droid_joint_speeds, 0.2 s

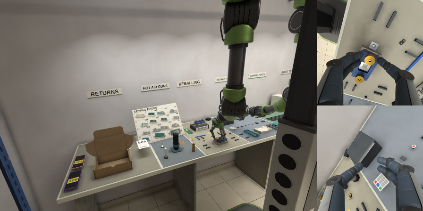R joints 22 -9 71 106 -43 24, 531 -299 893, 75 -13 -65, -55 -67 -50, 32, tips 0 -25 145, 12 24 146, -12 24 146. L joints -42 -6 78 -42 -59 -100, 381 36 833, 0 1 -100, 94 34 0, 34, tips 0 25 146, 12 -23 146, -12 -29 147. Torso joints 830. Base. Camera -428 755 1411, 91 -30 -28, -33 -94 -7

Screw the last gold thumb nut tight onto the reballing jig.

[0.00, 0.00, 0.00, 0.00, 0.00, 0.00, 0.75, 0.000, 0.000, 0.000, 0.000, 0.000, 0.000, 0.000, 0.000, 0.000, -0.06, 0.35, -0.38, 0.11, -1.22, 1.50, 0.75, 0.000, 0.000, 0.000, 0.000, 0.000, 0.000, 0.000, 0.006, -0.002, 0.000, 0.000, 0.000, 0.00]
